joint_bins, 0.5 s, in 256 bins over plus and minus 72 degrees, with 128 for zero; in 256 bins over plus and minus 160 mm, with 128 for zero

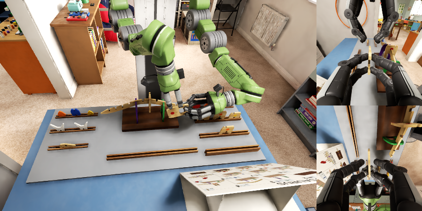R joints -16 14 61 45 135 149 -38, 565 10 249, 3 27 -96, -100 0 -3, 21, tips 18 -18 146, 18 18 146, -18 18 147, -18 -19 147. L joints 13 9 55 22 116 -126 36, 566 68 201, 0 -96 -29, -100 0 0, 0, tips 18 8 145, 18 -7 146, -18 -8 146, -18 8 146. Torso joints 755. Base. Camera 987 -115 698, -67 10 -74, 11 99 4

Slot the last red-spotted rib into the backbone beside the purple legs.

128 127 126 130 129 126 129 42 128 128 128 128 128 128 128 128 128 128 128 128 128 128 128 128 128 128 128 0 128 128 128 128 128 128 128 128 128 128 128 128 128 128 128 128
